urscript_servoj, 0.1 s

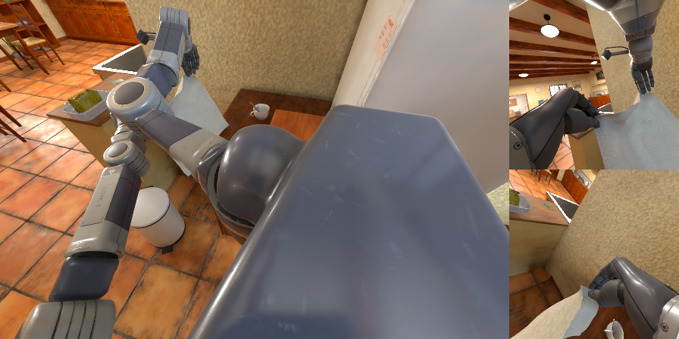R joints 29 96 75 44 -72 -58 -15, 511 -744 300, 9 -15 -98, 50 -85 18, 0, tips 13 43 124, 17 56 125, 3 53 125, -12 48 122, -27 50 109. L joints -49 76 -47 23 -38 -10 105, 509 -484 287, 27 -78 -56, -59 33 -74, 0, tips 11 -42 125, 22 -52 126, 4 -53 128, -12 -47 122, -28 -48 110. Torso joints 692. Camera 55 -79 619, 17 -62 -77, -96 -27 0
servoj([0.5042, 1.6770, 1.3143, 0.7608, -1.2636, -1.0181, -0.2579]) # right
rq_move(255) # right
set_thumb([0.013, 0.043, 0.124]) # right
set_index([0.017, 0.056, 0.125]) # right
set_middle([0.003, 0.053, 0.125]) # right
set_ring([-0.012, 0.048, 0.122]) # right
set_little([-0.027, 0.050, 0.109]) # right
servoj([-0.8506, 1.3200, -0.8275, 0.3938, -0.6586, -0.1781, 1.8296]) # left
rq_move(255) # left
set_thumb([0.011, -0.042, 0.125]) # left
set_index([0.022, -0.052, 0.126]) # left
set_middle([0.004, -0.053, 0.128]) # left
set_ring([-0.012, -0.047, 0.122]) # left
set_little([-0.028, -0.048, 0.110]) # left
set_torso([0.692])

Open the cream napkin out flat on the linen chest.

servoj([0.5223, 1.6742, 1.3296, 0.7340, -1.2580, -1.0061, -0.2712]) # right
set_thumb([0.019, 0.072, 0.109]) # right
set_index([0.020, 0.038, 0.118]) # right
set_middle([0.005, 0.045, 0.121]) # right
servoj([-0.8474, 1.3316, -0.8366, 0.3869, -0.6780, -0.1628, 1.8270]) # left
set_thumb([0.020, -0.083, 0.104]) # left
set_index([0.019, -0.033, 0.116]) # left
set_middle([0.005, -0.037, 0.119]) # left
set_little([-0.028, -0.049, 0.110]) # left
set_torso([0.691])
